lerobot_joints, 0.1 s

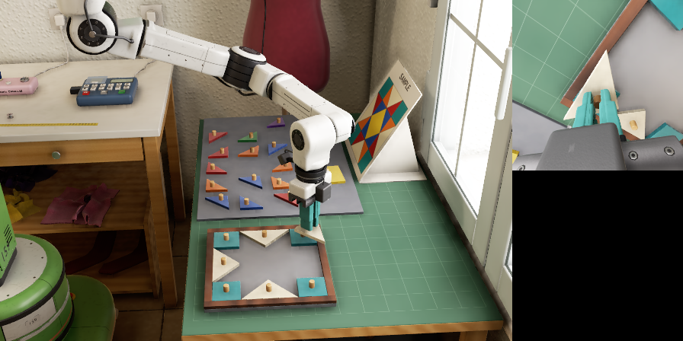R joints -10 69 87 71 -69 -86 -17, 809 -278 808, 0 0 -100, -70 -72 0, 10. Torso joints 401. Base. Camera 653 -1467 1652, 3 86 -51, 100 -5 -3
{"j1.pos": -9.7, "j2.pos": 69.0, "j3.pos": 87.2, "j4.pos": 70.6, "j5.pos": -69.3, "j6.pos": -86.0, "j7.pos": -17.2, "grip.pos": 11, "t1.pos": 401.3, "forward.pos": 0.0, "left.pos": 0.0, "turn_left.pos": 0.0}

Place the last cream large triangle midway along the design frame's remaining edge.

{"j1.pos": -3.1, "j2.pos": 69.1, "j3.pos": 86.2, "j4.pos": 65.3, "j5.pos": -69.4, "j6.pos": -84.5, "j7.pos": -15.5, "grip.pos": 0, "t1.pos": 400.8, "forward.pos": 0.0, "left.pos": 0.0, "turn_left.pos": 0.0}
